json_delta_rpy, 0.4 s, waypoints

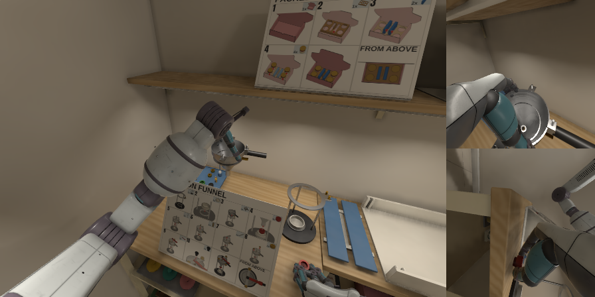R 468 -243 21, 88 7 -46, -6 100 5, 16, tips 22 33 153, 23 82 155, 9 56 78. L 758 53 313, 24 -35 -90, -81 -58 1, 119, tips 21 16 150, 30 -137 148, 6 -136 153. Base. Camera 139 9 696, 85 9 -52, 10 -99 0

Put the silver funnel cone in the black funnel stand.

{"right": {"position": {"x": -0.6, "y": 0.2, "z": -0.4}, "rotation": {"roll": 0.0, "pitch": 0.1, "yaw": 0.0}, "grip": 0.01, "thumb": {"thumb_x": 2.4, "thumb_y": 16.0, "thumb_z": -4.0}, "index": {"index_x": 1.9, "index_y": -16.0, "index_z": -5.0}, "middle": {"middle_x": 0.0, "middle_y": 0.1, "middle_z": 0.0}}, "left": {"position": {"x": -8.4, "y": -11.1, "z": 2.9}, "rotation": {"roll": -0.1, "pitch": 0.6, "yaw": 0.3}, "grip": 0.98, "thumb": {"thumb_x": -1.0, "thumb_y": -31.2, "thumb_z": 4.1}, "index": {"index_x": -1.4, "index_y": 22.3, "index_z": 5.2}, "middle": {"middle_x": 1.5, "middle_y": 21.9, "middle_z": 2.8}}, "base": {"forward": 0.0, "left": -0.2, "turn_left": 0.0}}
